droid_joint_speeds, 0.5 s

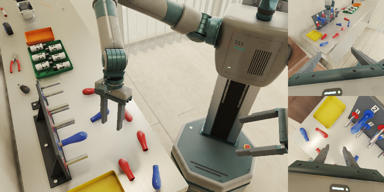R joints -38 127 31 110 -77 58 47, 601 -403 998, 25 1 -97, -9 -100 -3, 58. L joints 56 33 -30 125 -87 85 -7, 512 43 1068, 8 -79 -61, -100 -10 -1, 128. Torso joints 645. Camera 1086 -49 1748, -64 -29 -72, -42 91 0

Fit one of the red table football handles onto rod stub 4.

[-0.05, -0.05, 0.08, 0.23, -0.01, 0.00, -0.51, 0.55, 0.00, 0.00, 0.00, 0.00, 0.00, 0.00, 0.00, 0.00, -0.002]
